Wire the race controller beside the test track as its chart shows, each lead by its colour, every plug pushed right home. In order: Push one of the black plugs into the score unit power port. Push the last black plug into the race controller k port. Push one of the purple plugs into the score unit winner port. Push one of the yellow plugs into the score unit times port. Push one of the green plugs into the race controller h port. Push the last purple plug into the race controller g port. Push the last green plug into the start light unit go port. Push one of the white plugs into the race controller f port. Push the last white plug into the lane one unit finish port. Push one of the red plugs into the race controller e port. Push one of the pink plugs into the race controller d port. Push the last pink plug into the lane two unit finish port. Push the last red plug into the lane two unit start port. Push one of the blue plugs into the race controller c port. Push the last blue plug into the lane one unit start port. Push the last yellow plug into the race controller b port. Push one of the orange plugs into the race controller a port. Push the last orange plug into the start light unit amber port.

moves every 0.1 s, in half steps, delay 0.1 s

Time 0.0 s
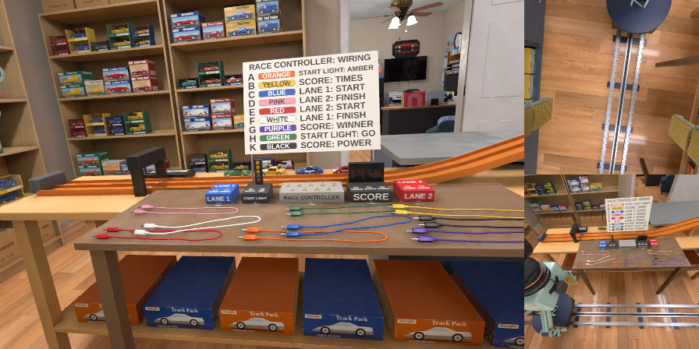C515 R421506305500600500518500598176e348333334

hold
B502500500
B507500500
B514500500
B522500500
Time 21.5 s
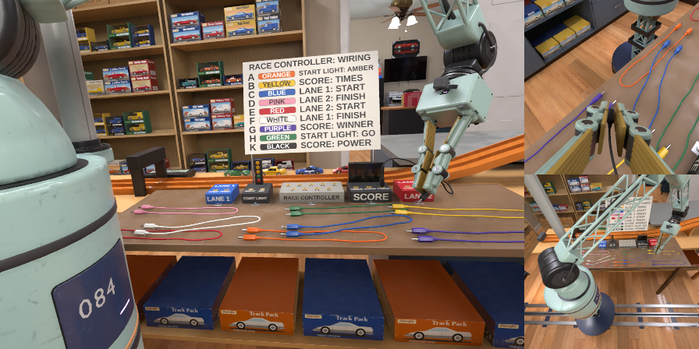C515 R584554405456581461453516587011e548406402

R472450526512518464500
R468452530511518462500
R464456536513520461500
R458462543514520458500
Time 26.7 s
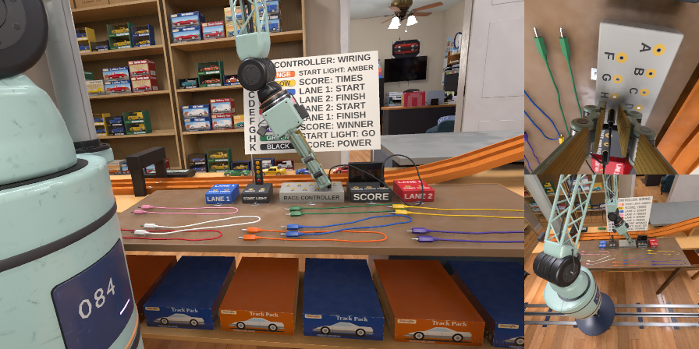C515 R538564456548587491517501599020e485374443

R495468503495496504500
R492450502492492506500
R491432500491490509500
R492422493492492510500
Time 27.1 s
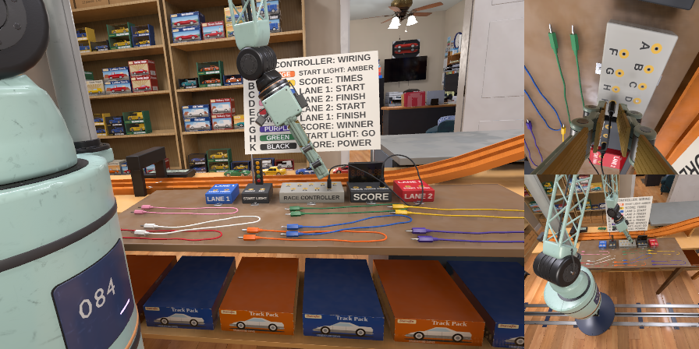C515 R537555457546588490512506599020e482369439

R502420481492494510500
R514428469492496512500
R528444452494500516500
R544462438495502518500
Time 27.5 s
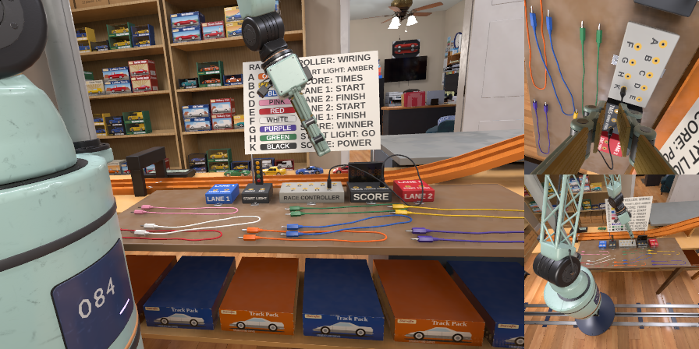C515 R538539452539591487506511599020e477355426

R551478428494504520500
R549490425493506523500
R548496423496506524500
R547500421496506526500
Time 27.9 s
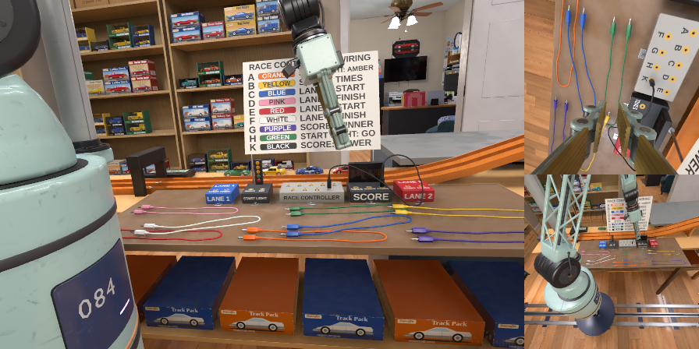C515 R549534437523596483507516598020e486351411

R546502419497506528500
R545506422499508531500
R545508422501508537500
R546510424505510540500
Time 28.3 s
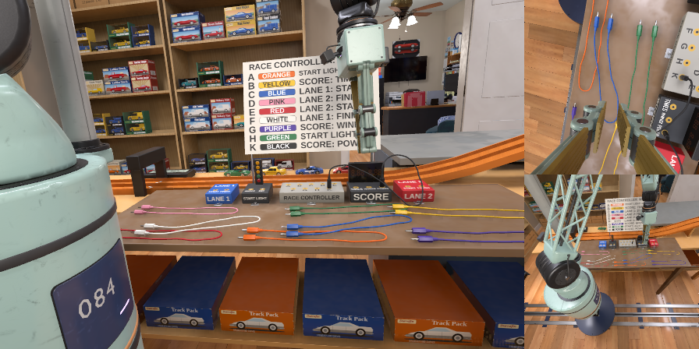C515 R559535419500598482508518598020e501353399

R546516424509512544500
R546520424510512546500
R545528426512512545500
R541534431514512544500
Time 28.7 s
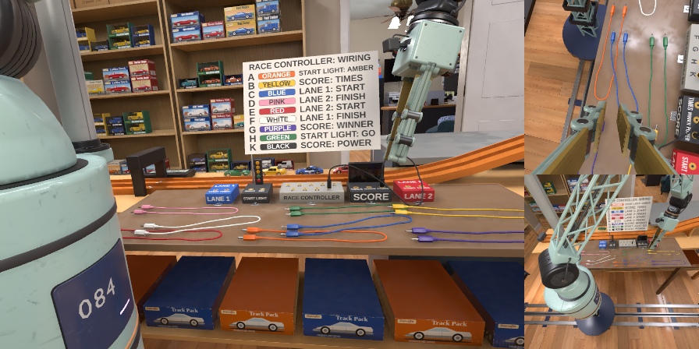C515 R570538403467594490511514598020e524366385

R536542435513512542500
R531546444511510539500
R528550450512508536500
R523552459511506534500
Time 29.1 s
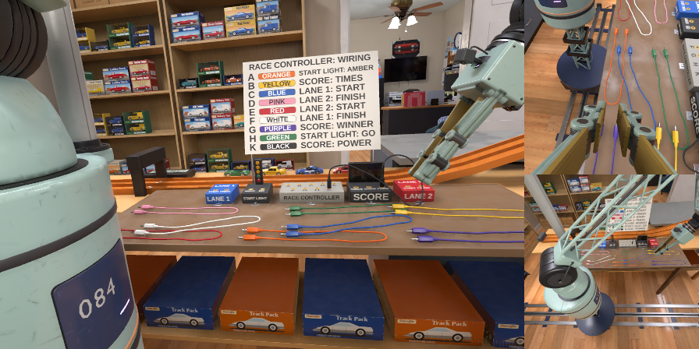C515 R578546391439579503516509598020e548389371

R518556467511504533500
R513556476511502533500
R510556480512500532500
R508556488512500530500
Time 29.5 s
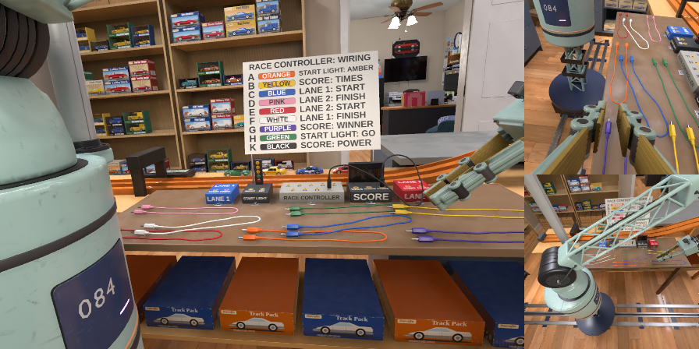C515 R582557384422562511517503598020e565417362

R504546494509500524500
R499530498506498517500
R496514500502498508500
R498506501499500503500
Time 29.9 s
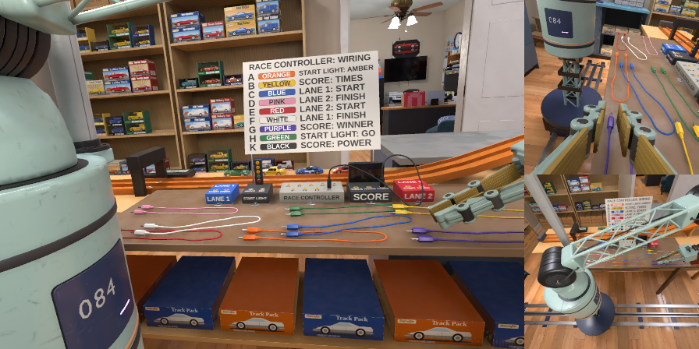C515 R583565383413547515516499599020e573441359

hold
hold
R497502499
R496506500
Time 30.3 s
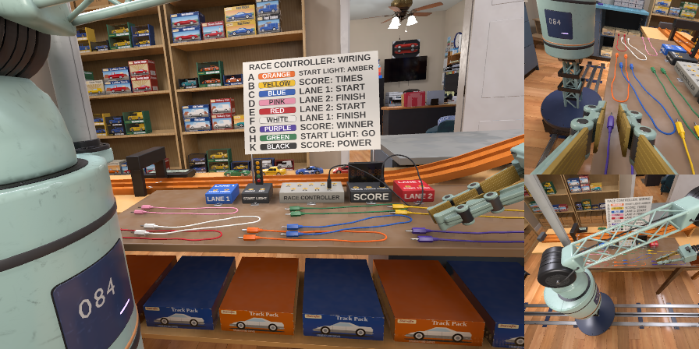C515 R583565383413547515517500599020e574442359

R493512503
R491520504
R489528505
R491528504
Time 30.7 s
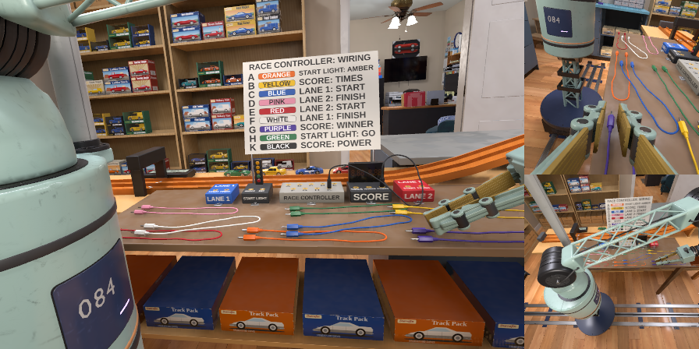C515 R581569383413547514516500599020e574443360

R493522503
R496516500
R497510499500500500480
R500504500
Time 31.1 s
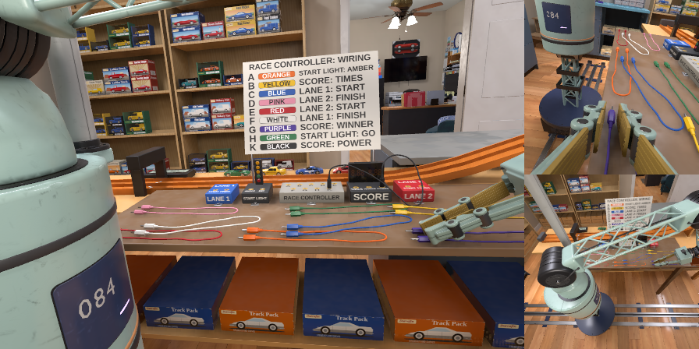C515 R580573383413547514516500599020e574447360

hold
hold
hold
hold
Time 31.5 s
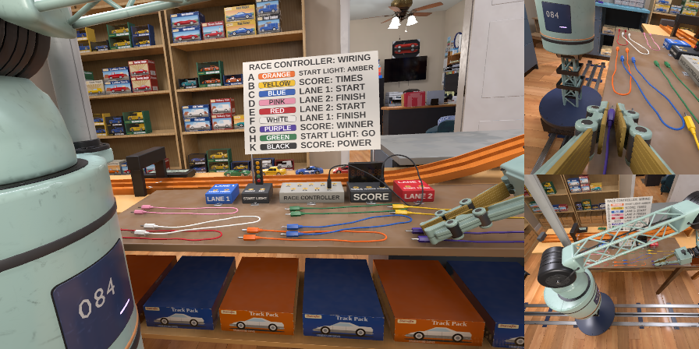C515 R580573384413547514516500599011e575447360

R500500500501500497500
R500496500503496497500
R498488501506494493500
R496474502509486485500
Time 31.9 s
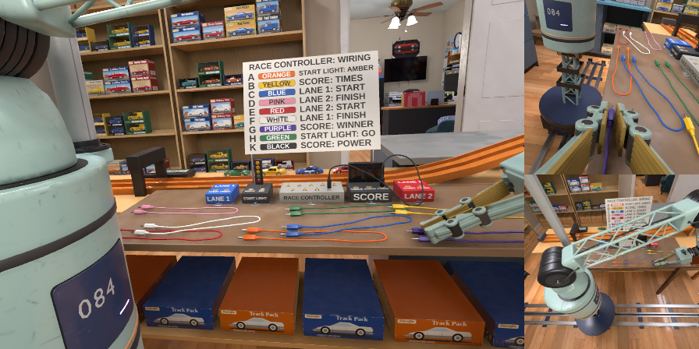C515 R580573384413548514515498599011e574446360

R496456502514480478500
R497442508519476469500
R494436511522472466500
R492432521521470464500
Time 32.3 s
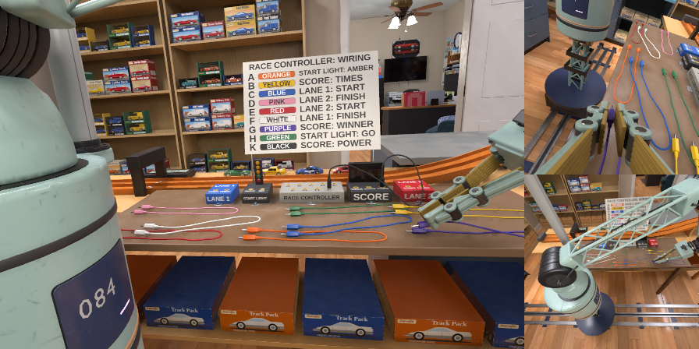C515 R579563385421561509499484599011e569428363

R494432529522470466500
R493436536522470466500
R492440541524470465500
R490442546524470465500
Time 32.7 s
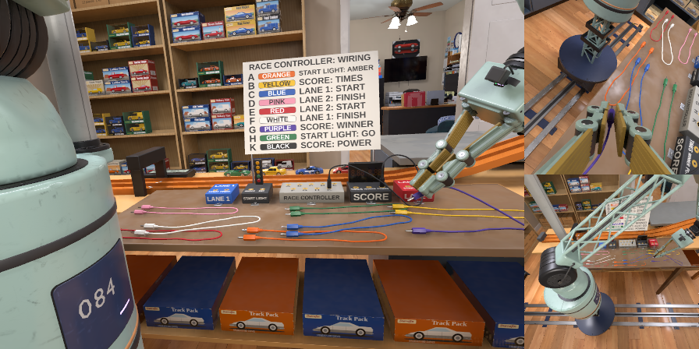C515 R577550391438578505471471591011e555398369

R492448550525470464500
R492456554525470464500
R492462559526472466500
R491470561526472466500
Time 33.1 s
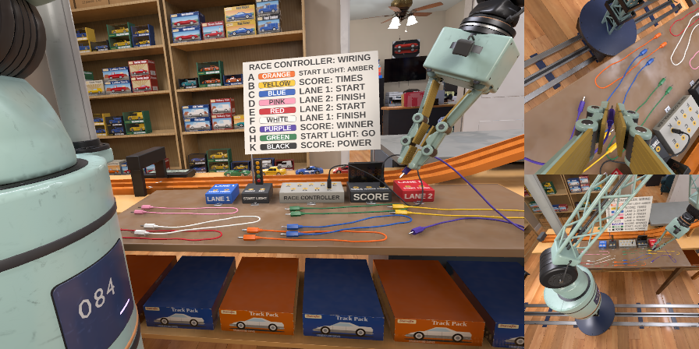C515 R575539403459591509443467575011e537375373

R490478564526472466500
R492484568526472466500
R492488570526472466500
R492492568524472467500
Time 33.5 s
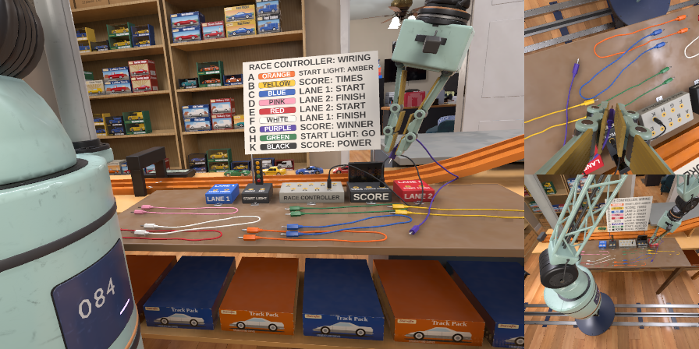C515 R573535417480596519420473554011e523361376

R493494567525474469500
R494496569524476471500
R496498568521480475500
R496504568519482478500
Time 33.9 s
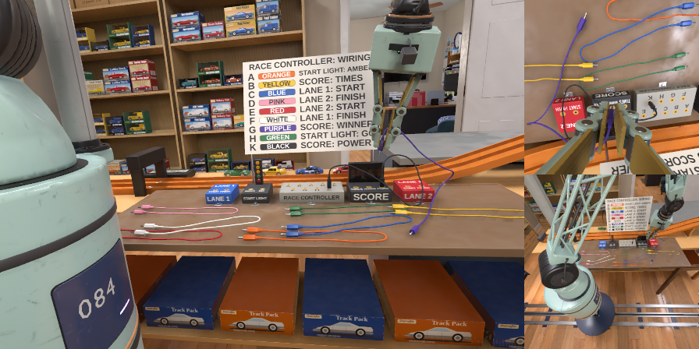C515 R571534432497595532407486533011e514355379

R497514565516484482500
R496530554515486484500
R499544540514490487500
R501548522511492491500
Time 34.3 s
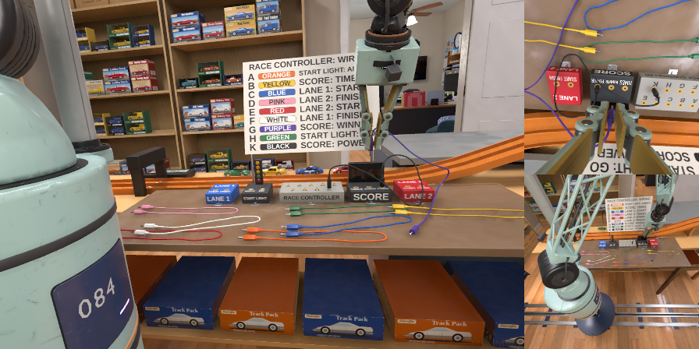C515 R569538444505591541402496521011e514356385

R502546508507494492500
R502534504506496495500
R501520502
R500508500
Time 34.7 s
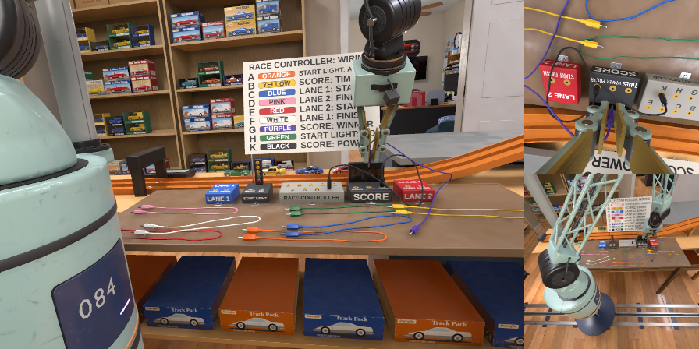C515 R569546446508588546401500517011e520363387

R500504500
hold
hold
R500510500501500497500
R500524500
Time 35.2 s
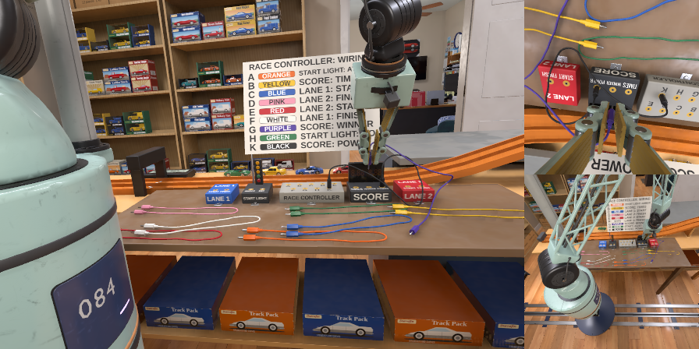C515 R569547446508588546401500517011e521364387

R502540499500500496500
R502548499500500496500
R503546501
R501534502501500497500
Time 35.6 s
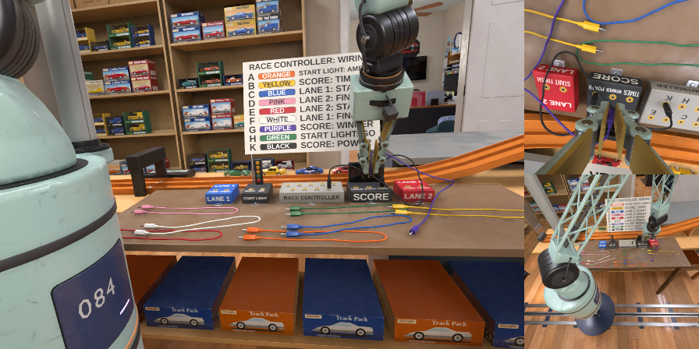C515 R569555446510588547401502516011e526369390

R500522500
R500514500
R500514500
R500512500
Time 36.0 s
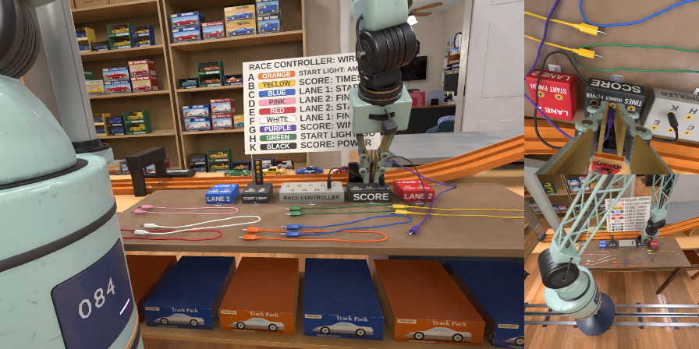C515 R570561446511588547401503516011e529374392

R500514500
R500516500
R500518500
R500522500
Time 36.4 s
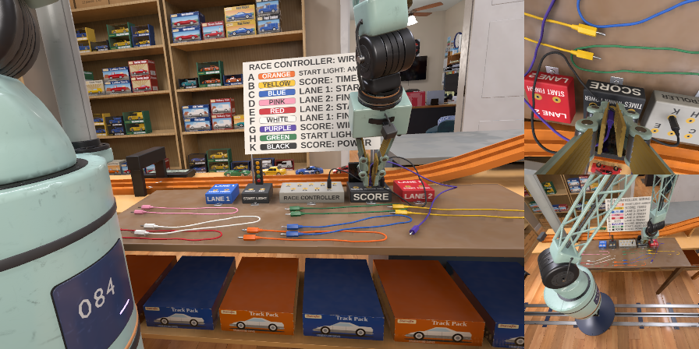C515 R570562446511587548401503516011e531375392

R500524500
R500520500
hold
hold
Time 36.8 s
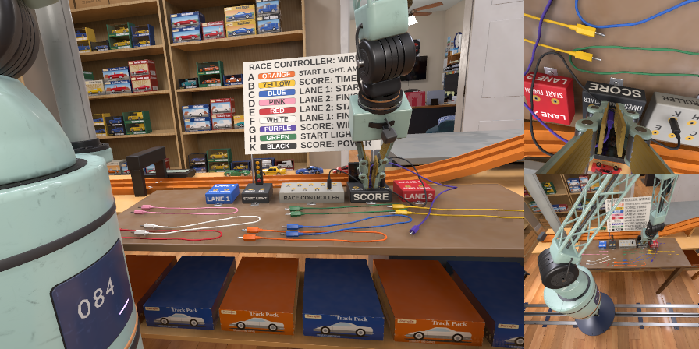C515 R570564446511586549401503516011e532377392

R500510500
R500502500494500501510
R500500500494500501509
hold
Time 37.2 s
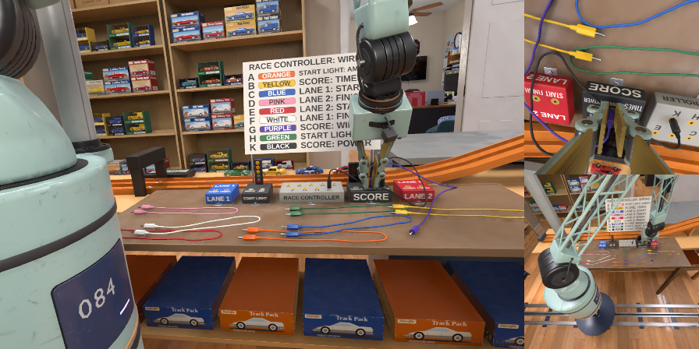C515 R570564446511587548401503516011e531376392

hold
hold
R500496500500502500500
R500492500499504503500
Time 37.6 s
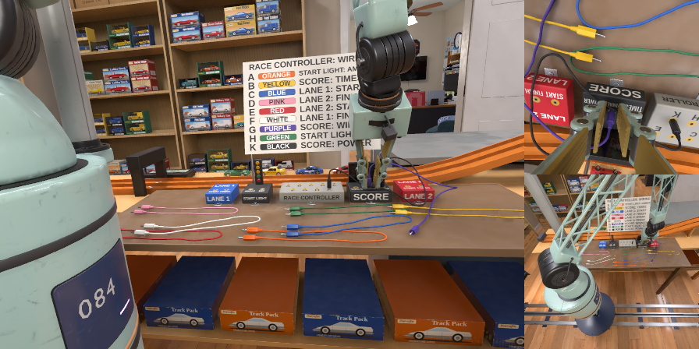C515 R570564446510588546401503516020e531376393

R499482498496504506500
R498472496495506509500
R497464495493508510500
R497460495493510510500
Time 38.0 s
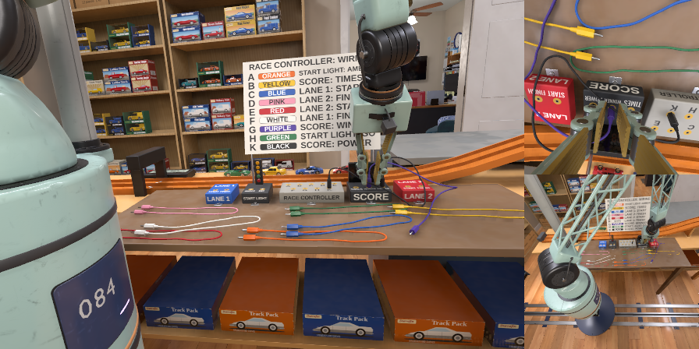C515 R570560446509589544402500520020e528373392

R497456495492510510500
R498454492492508512500
R500454491494508511500
R499454489492508512500
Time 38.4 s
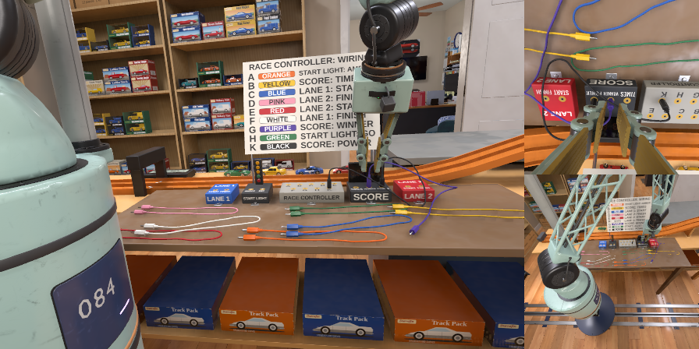C515 R569550444505592539404494527020e521365390

R501452488491510513500
R506454484491512515500
R510460478489516518500
R514464474486518522500
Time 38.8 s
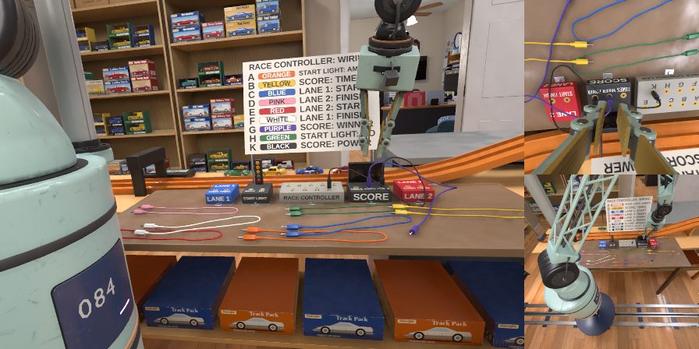C515 R570540442499594534407487535020e516359387

R522474470484520527500
R530480469481524531500
R535492471480528533500
R537500476478530534500
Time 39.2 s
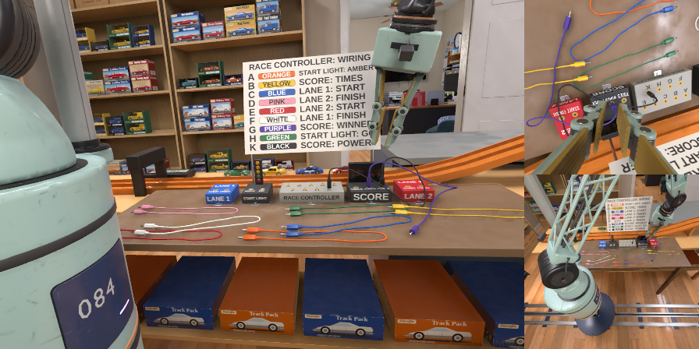C515 R574533435486596524417476551020e518360385

R537514474477530537500
R531524477477530537500
R525536478477530537500
R520540482477532537500
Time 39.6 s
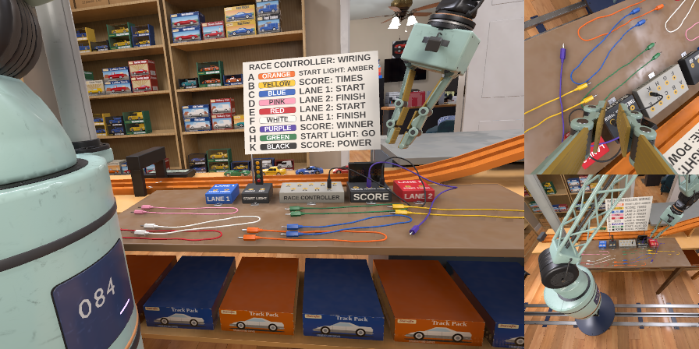C515 R582535430466593513439467572020e532374386

R516548488479532536500
R512550492479530536500
R509552496479530536500
R507554501480532538500
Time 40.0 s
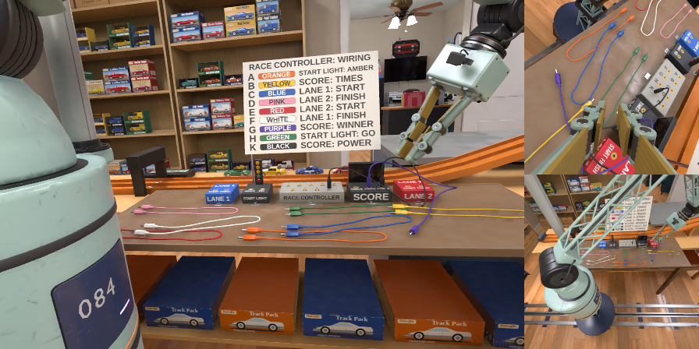C515 R586544426445583508467469589020e548397388

R505554502482532537500
R505556502482532537500
R503552503482532537500
R502550504482532537500
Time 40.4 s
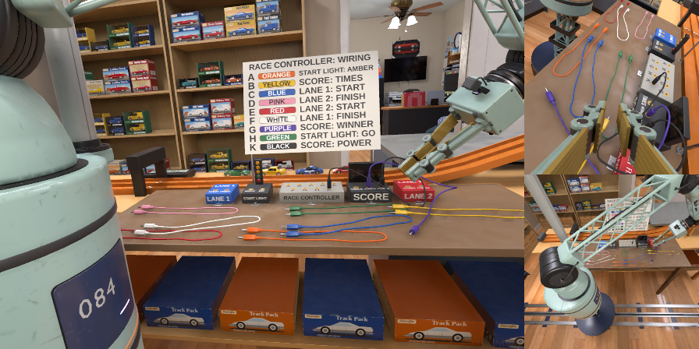C515 R588554426427568510495481598020e562424388

R502544504485528534500
R502536504487524528500
R502526504491518519500
R499516503497512512500
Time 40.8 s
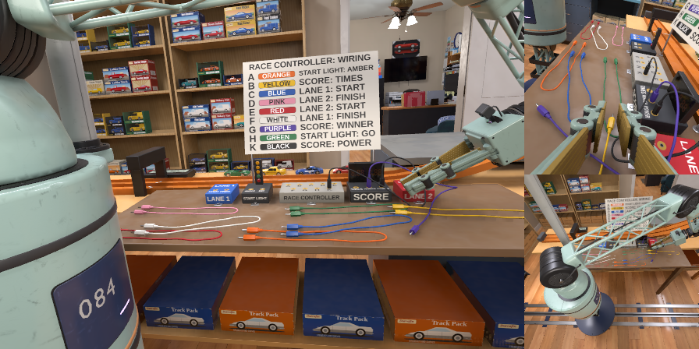C515 R589563426416551517518497598020e570449384

hold
hold
hold
hold
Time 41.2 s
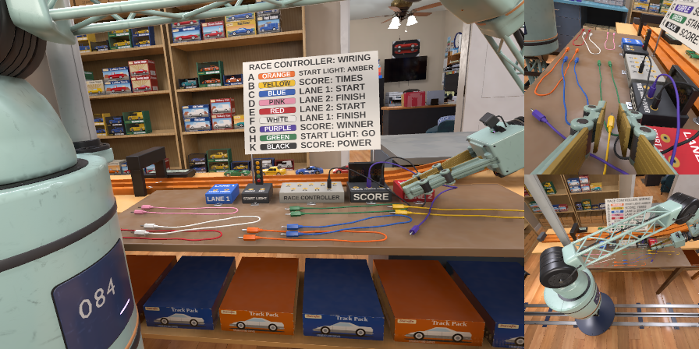C515 R589565426414547520523500597020e571454383

R496506502500502500500
R495512503
R491520504500502500500
R489524505500502500500
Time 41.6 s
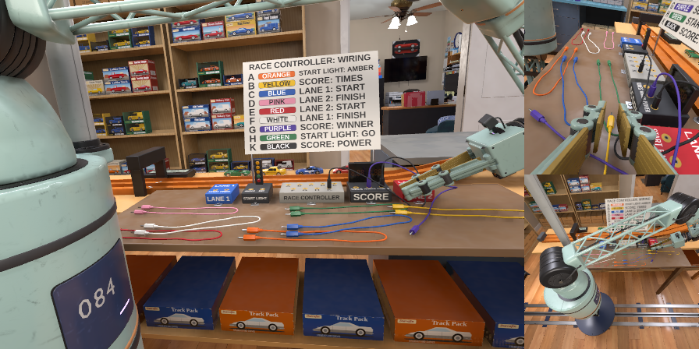C515 R588567426414547521524500597020e571454383

R489524505
R493522503
R495516503
R498510501
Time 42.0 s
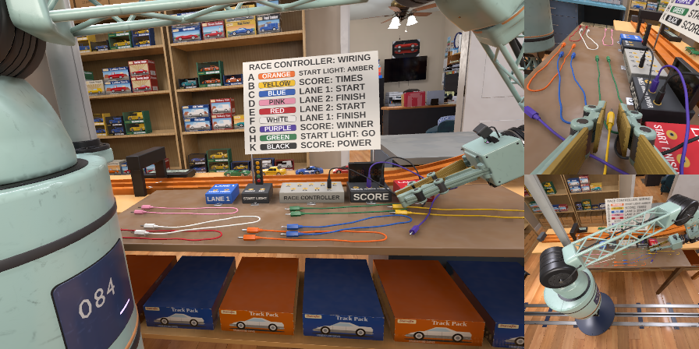C515 R586572427414547522525500597020e571457383

hold
hold
R500500500500502500494
hold
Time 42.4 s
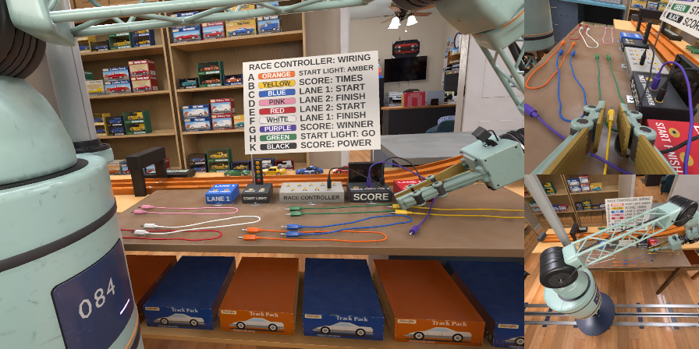C515 R586573427414547522525500597020e571458384

hold
hold
hold
R501500502
R502500504
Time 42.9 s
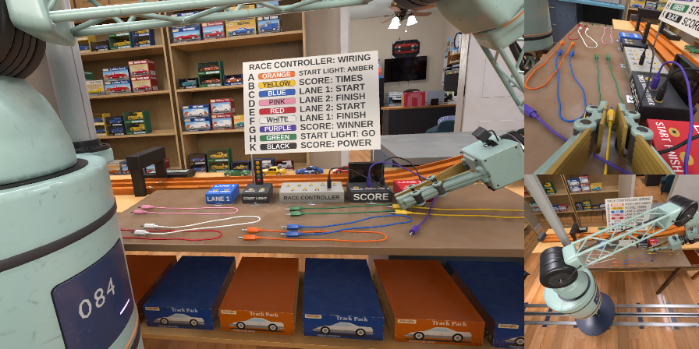C515 R586573427415547523525500597014e571457383

R501500506500502500500
R502500508500504500500
R502498510500504500500
R502500510500504500500
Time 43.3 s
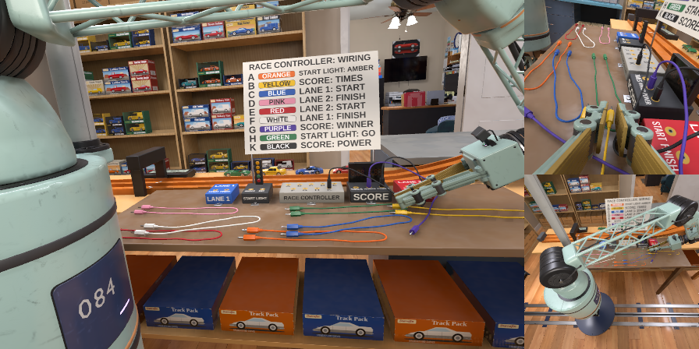C515 R586573429415547524527500596014e571457383

R502502504
R500504500
hold
R500502500
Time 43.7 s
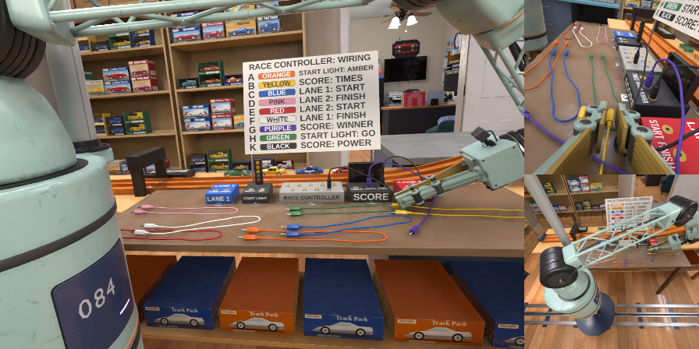C515 R586573430415547525528500596014e571458383

hold
hold
hold
R502502499499500498486
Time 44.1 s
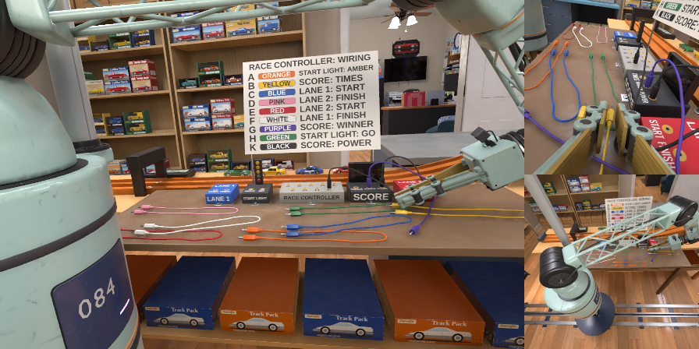C515 R587573430415547525528500596014e571458383

hold
hold
hold
hold
